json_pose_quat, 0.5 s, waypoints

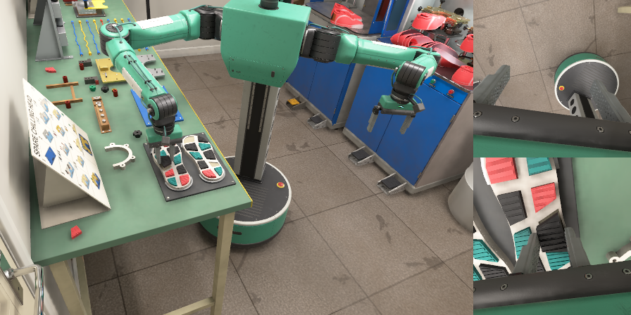R 630 -190 914, 0 0 -100, 63 -78 0, 34. L 346 527 1053, 0 0 -100, 29 -96 0, 110. Base. Camera 1475 225 1700, -76 -15 -63, -27 96 9
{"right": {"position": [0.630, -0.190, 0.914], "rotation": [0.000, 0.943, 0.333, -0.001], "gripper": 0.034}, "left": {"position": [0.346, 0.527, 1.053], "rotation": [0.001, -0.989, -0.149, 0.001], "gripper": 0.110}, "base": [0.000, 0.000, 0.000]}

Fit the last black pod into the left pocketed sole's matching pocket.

{"right": {"position": [0.630, -0.191, 0.906], "rotation": [0.001, 0.943, 0.332, 0.000], "gripper": 0.023}}
